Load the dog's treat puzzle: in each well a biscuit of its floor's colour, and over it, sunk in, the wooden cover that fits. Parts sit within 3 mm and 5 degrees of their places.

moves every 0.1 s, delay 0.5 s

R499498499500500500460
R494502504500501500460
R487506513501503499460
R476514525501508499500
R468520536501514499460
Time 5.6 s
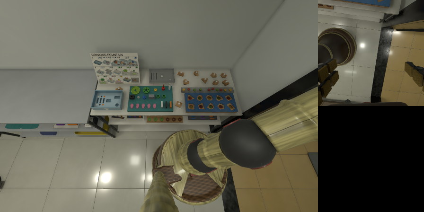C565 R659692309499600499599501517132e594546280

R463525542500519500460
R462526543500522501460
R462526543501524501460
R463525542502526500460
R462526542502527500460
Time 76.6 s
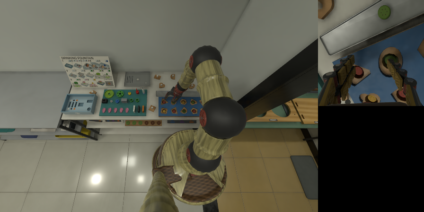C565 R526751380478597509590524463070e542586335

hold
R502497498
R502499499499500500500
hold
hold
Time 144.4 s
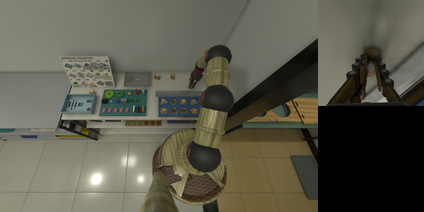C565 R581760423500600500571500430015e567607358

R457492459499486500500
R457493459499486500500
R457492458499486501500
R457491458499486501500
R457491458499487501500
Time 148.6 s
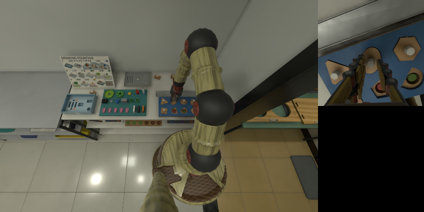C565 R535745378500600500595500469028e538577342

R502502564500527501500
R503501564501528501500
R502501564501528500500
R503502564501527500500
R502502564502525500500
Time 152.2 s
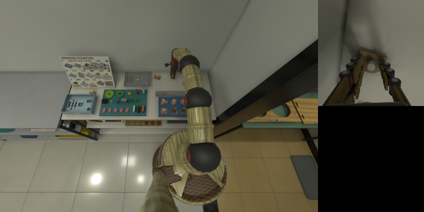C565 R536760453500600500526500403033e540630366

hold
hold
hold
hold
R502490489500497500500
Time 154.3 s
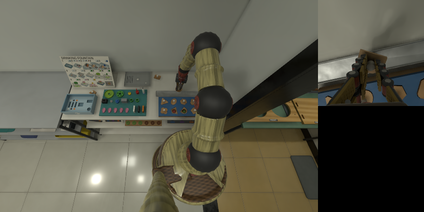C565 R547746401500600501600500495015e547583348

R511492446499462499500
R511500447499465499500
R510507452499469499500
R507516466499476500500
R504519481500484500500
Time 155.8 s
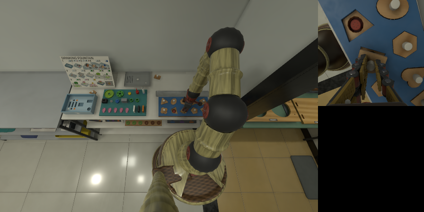C565 R556747355500600500535500594015e555574339

R499506499500499500500
R500508499
R500507499
R500506498
R500505498
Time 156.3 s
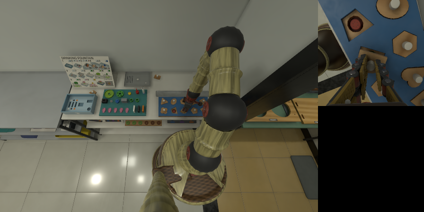C565 R557747355500600500535500594015e555574339

R500504499
R500504499500500500510
R500504499
hold
hold
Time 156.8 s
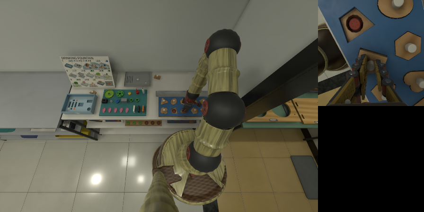C565 R556751354500600500535500594015e555578341

hold
hold
hold
hold
hold
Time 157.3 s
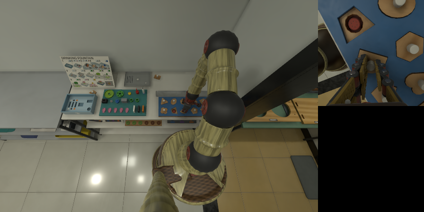C565 R556753355500600500535500594016e555580342

hold
R499485499500500500508
R497468499500502500500
R492452503501506500500
R485447503500511500500
R475448508500514500500
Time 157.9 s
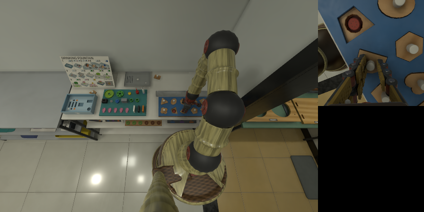C565 R556753355500600500535500594025e555580342

R466454510499516500500
R458464513499517501500
R452473516499518501500
R446483519500520501500
R441490520500521501500
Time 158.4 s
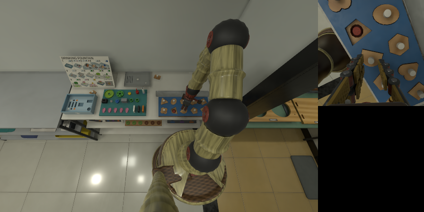C565 R551732357500600501546499589033e549561330

R438496519500523501500
R437499520500525502500
R437501520500526502500
R437501521500526502500
R437501520500526502500
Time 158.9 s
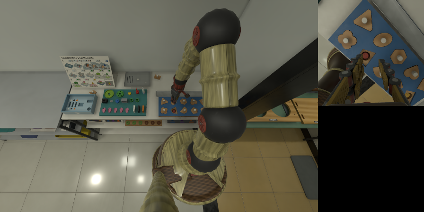C565 R527721365501600500572499569033e533555324

R437501521500526502500
R437501521500526502500
R437502520500526501500
R437501520500526501500
R437501520501525501500
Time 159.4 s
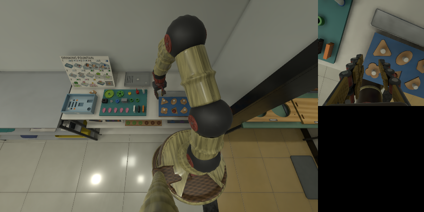C565 R496721376501600500595499531033e516561327

R437501521501524502500
R438501521501523502500
R438501521500522502500
R438501521500521502500
R438501520501519501500
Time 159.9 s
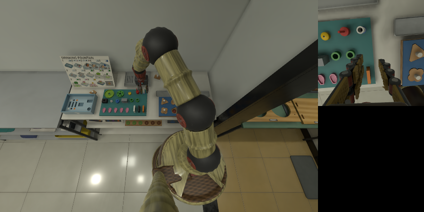C565 R464723386502600499599498487033e499571330

R440501519501517501500
R450500515501513501500
R465500511501509502500
R483498506501505502500
R496497502
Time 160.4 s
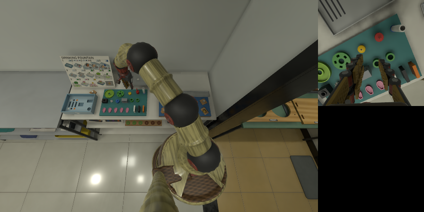C565 R433725397501600499587499451033e484588333

hold
hold
R501499499500500500500
R500499499
hold
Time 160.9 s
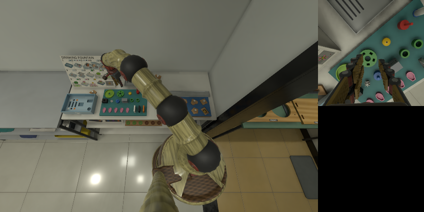C565 R418725402501600500579499439033e478599334

hold
hold
hold
R503497498
R503496498
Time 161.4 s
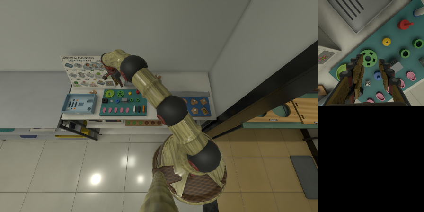C565 R417726402500600500579500439033e477600334

hold
R502497499
R502499499
hold
B500501500
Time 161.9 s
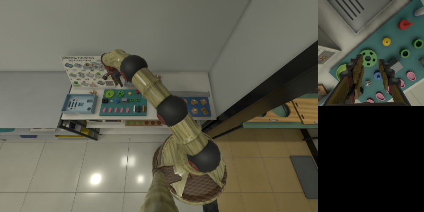C565 R417725402500600500579500439033e477599334

B501506500
B503516500
B505527499
B507537499
B508545499
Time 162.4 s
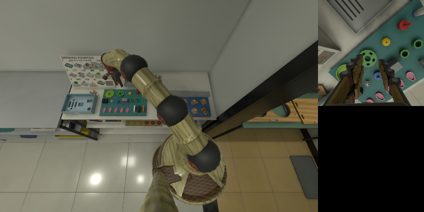C565 R417725402500600500579500439033e477599334

B509553499
B510558499
B511562499
B511564499
B511565499
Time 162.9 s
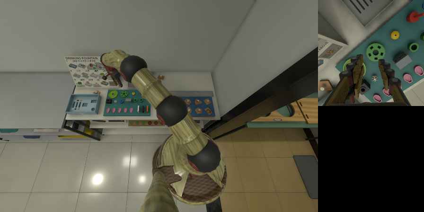C565 R416725402500600500579500439033e475600334

B511563499
B511559499
B510553499
B508546500
B506537500
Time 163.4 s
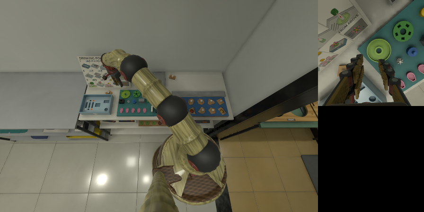C565 R417725402500600500580500439033e477599334

B505527500
B503517499
hold
hold
hold
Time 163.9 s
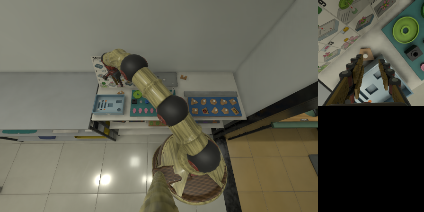C565 R419725402500600500579500439033e479598334

hold
hold
hold
hold
hold
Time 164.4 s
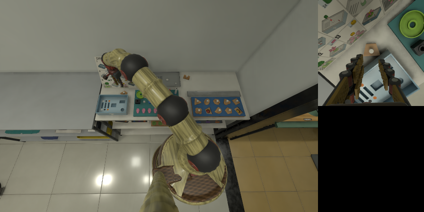C565 R418725402500600500579500439033e478598334

hold
hold
R501509498
R501523497
R502540496
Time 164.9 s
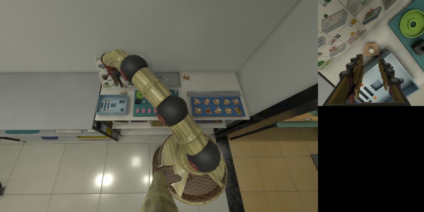C565 R418725402500600500580500439033e477599334

R501548498
R502553498
R501550498
R502540498
R501527498
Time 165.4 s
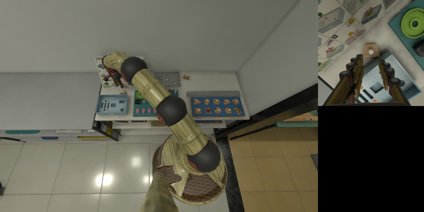C565 R417734402500600500579499439033e476605336

R501516499
R501509499
R502504499
hold
hold
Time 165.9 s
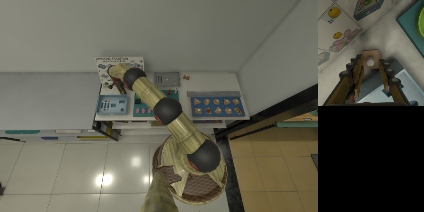C565 R418757401501600499579499439033e474623338

R502499499500500500476
hold
hold
hold
hold
hold
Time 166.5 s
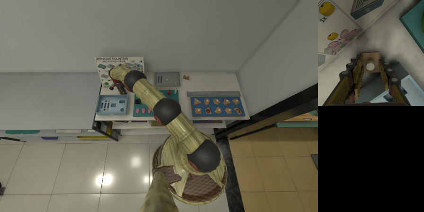C565 R417760402500600500579500439033e473626338

hold
R501498498
hold
hold
hold
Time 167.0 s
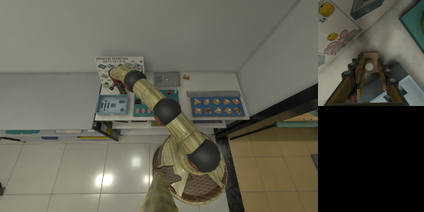C565 R418760402501600500579499439020e473626338

hold
hold
hold
hold
hold
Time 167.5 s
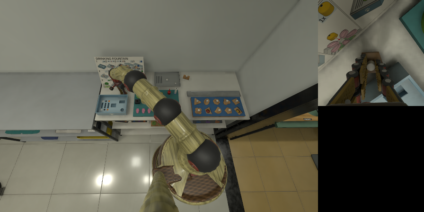C565 R418760401500600500579500439015e473626338

R501499499
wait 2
R501495501
R501490502
R501477502500498501500
R501464500500496501500
R502450499500492500500
R507446497500489499500
R522454494500487499500
R540469490500486500500
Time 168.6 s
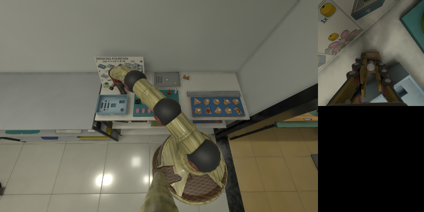C565 R418759402500600500580499439015e474625338

R556485486499484500500
R563492485499482499500
R566498484499480499500
R566499483500479499500
R566500482500479499500
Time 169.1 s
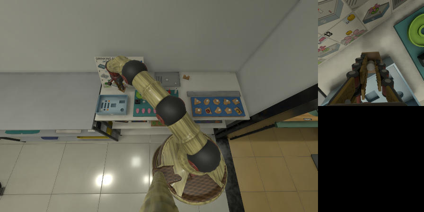C565 R423737401500600501589500454015e480600336

R566499483500478499500
R566499483500477499500
R566499484500477499500
R566499483500476498500
R566499483500476498500
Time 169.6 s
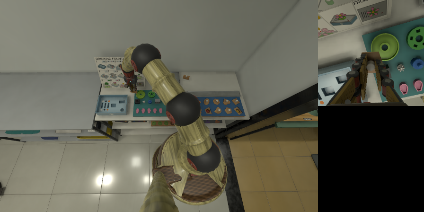C565 R453735393499600500599501486015e495583335

R566500483500476499500
R566500483500475499500
R566500483500475499500
R566499484500475499500
R566499483500476499500
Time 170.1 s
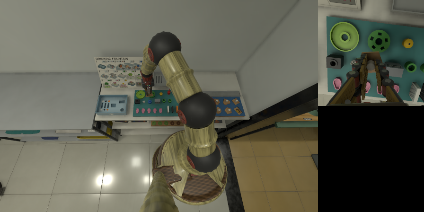C565 R486735385499600500597501526015e511574335

R567499483500476498500
R566499483500476498500
R566500484500476498500
R566500484500476499500
R567500483500477499500
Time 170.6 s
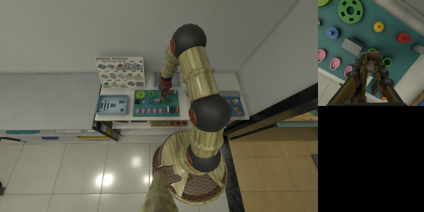C565 R518735377499600500577501564015e530569335

R567499484500478499500
R567499484500479498500
R566499483500479498500
R566500483500480498500
R566501483500481499500
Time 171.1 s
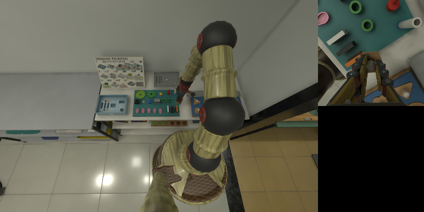C565 R550736369499600500544501590015e552567334

R565503483500483499500
R561509484500484498500
R554516486500486498500
R537522490499489498500
R521523495500493498500
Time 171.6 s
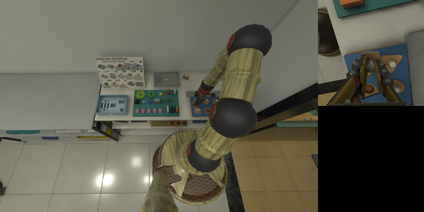C565 R583736361499600500509500600015e574568328

R507516498
R501506499500499499500
hold
hold
R500498500
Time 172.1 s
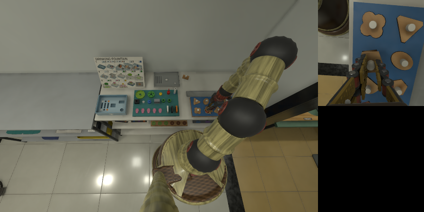C565 R607744355499600499484500599015e590576327

R498500501
R495504501
R493508501501501500500
R496508500
R499506500
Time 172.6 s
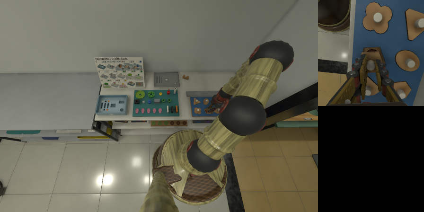C565 R609747354500600499482501598015e591578328

R500505499
R499504499
R499504499
R499502499500500500510
R499501499
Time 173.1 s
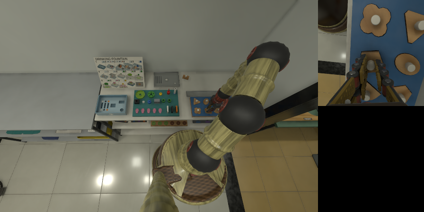C565 R607751355500600500483500599015e591581329

hold
hold
hold
hold
hold
